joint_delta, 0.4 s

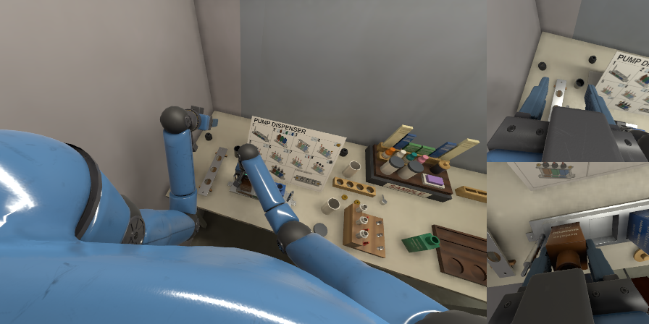R joints -41 26 69 0 -95 41, 465 122 901, 0 0 -100, 0 -100 0, 58. L joints 17 9 133 10 -98 -9, 542 313 1158, 71 3 -71, 4 -100 0, 61. Torso joints 777. Base. Head 18 58. Camera 95 21 1688, 50 16 -85, 31 -95 0

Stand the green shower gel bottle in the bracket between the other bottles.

R500500527500473500511 B500500500
